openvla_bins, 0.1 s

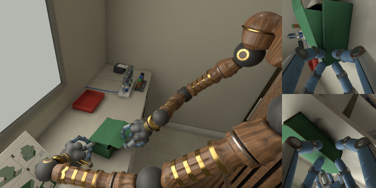R -73 266 919, -60 55 59, -34 49 -80, 50, tips 0 -35 179, 35 0 179, 0 35 178, -32 0 178. L -299 292 894, 25 -2 97, 46 88 -9, 28, tips 0 24 179, 24 -1 179, 1 -24 179, -23 0 179. Base. Camera 846, 12 -82 -56

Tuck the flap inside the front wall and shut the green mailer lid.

128 116 121 128 128 128 65 128 128 128 128 128 128 128 128 128 127 128 128 128 128 128 128 128 128 18 128 128 128 128 128 128 128 128 128 128 128 128 128 128 128
